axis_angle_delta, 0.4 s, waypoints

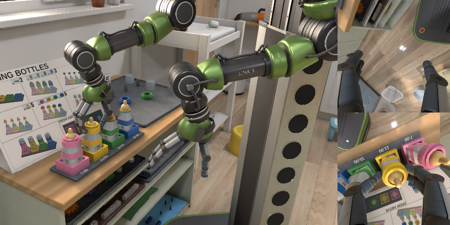R 488 -39 113, 16 10 -98, 81 55 19, 47, tips 0 -32 145, 12 32 147, -12 32 147. L 258 220 119, 30 0 -95, -95 0 -30, 126, tips 0 75 145, 12 -74 147, -12 -74 147. Base. Camera 429 911 592, -18 -89 -41, -98 17 5

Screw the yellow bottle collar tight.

right position: 0.1 0.2 0.0; rotation: 0.01 0.00 -1.00 55.2; gripper: 3.2; thumb: 0.0 1.3 -0.3; index: 0.0 -1.2 -0.2; middle: 0.0 -1.1 -0.2
left position: 0.0 0.0 0.0; rotation: 1.00 -0.04 0.03 0.1
